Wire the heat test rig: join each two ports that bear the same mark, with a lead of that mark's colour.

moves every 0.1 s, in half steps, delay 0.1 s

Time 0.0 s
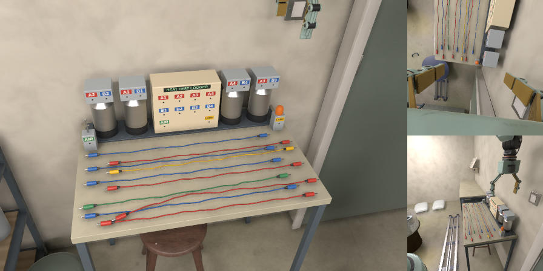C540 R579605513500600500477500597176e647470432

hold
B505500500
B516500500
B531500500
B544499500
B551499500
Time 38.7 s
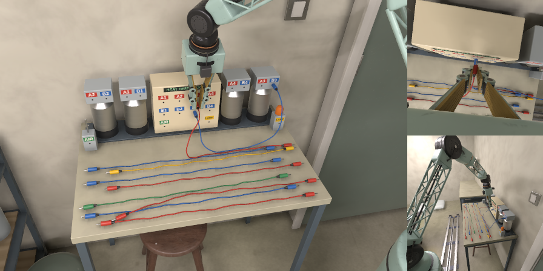C540 R506670499495597522598500522012e591527419

R498500514
R496500512
R498502508
hold
R500500502
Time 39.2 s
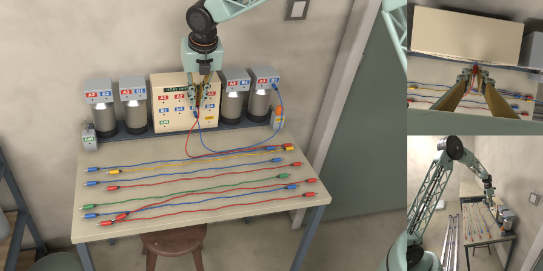C540 R505670501495598521598500522012e590529421

hold
hold
R498500510
R496500518
R494500524
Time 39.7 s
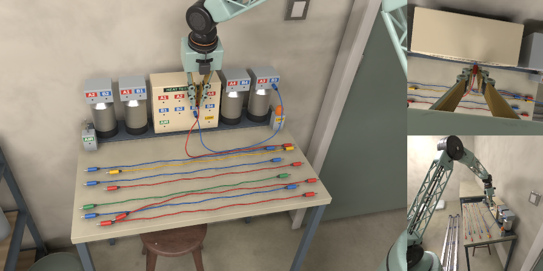C540 R505670503495598521598500522012e590529422

R494500526
R494500524504500502500
R496500516
R498500508
R498500502
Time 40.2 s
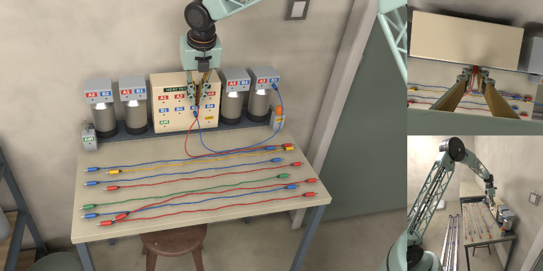C540 R504670504496598520598500522012e589531424

R500500500
hold
hold
R500500502
R500500500500500500511
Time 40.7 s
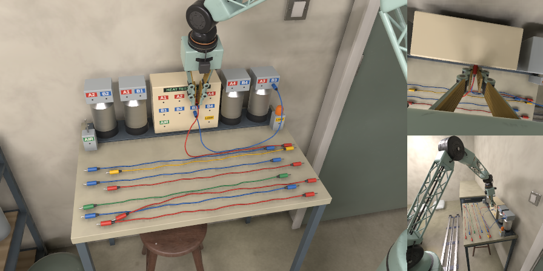C540 R504670504495597522598500522012e590529423

hold
hold
R500500498
R500498498
R500486496
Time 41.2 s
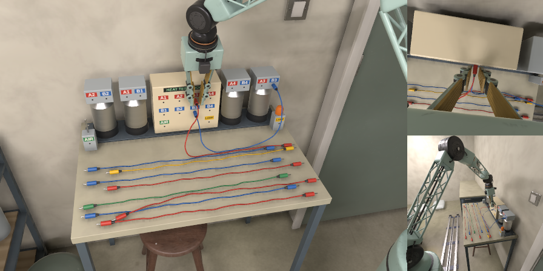C540 R504670504495597522597500522023e590529423

R504472494500502500500
R514454486500510500500
R528442480500518500500
R556440472500526498500
R580450469500532498500
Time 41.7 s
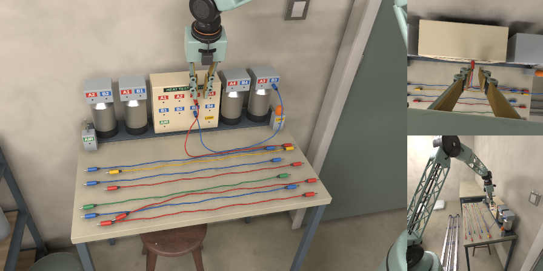C540 R511658500497597523599501510023e597522416

R594468469498538498500
R598480471498538498500
R600494477498538498500
R598502479498540496500
R596510481498540496500
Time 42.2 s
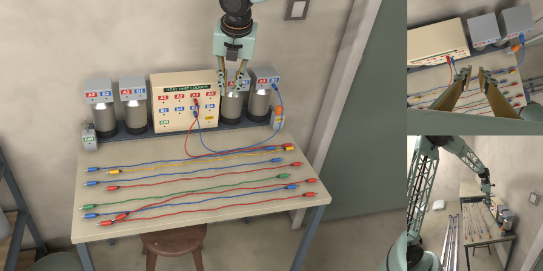C540 R534653493503597523598502479023e610513409

R594514483498538496500
R594518485498538496500
R590524487496540496500
R588530489498540496500
R588532491498538496500
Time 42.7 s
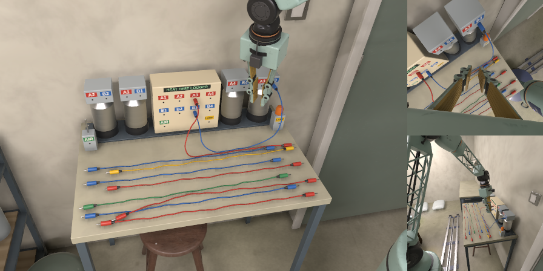C540 R559658489510598520584502446023e621509406

R588536493498538496500
R588542497498540496500
R586550497498540496500
R582554501498538496500
R576562507500538498500
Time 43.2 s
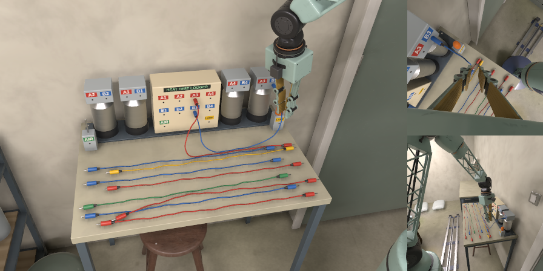C540 R583669487517598513559501419023e626508409

R570572513500538498500
R554582520500536498500
R534588528500534498500
R510578530500530496500
R492562530502522498500
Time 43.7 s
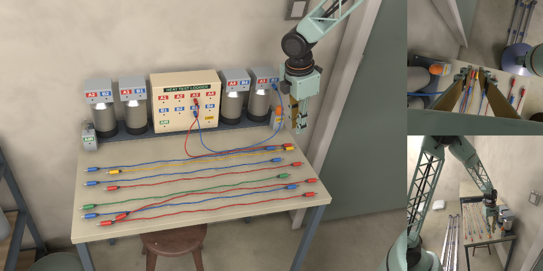C540 R597690493521598506529499404023e624515424

R486540524502512500500
R488522514
R492510508
hold
hold
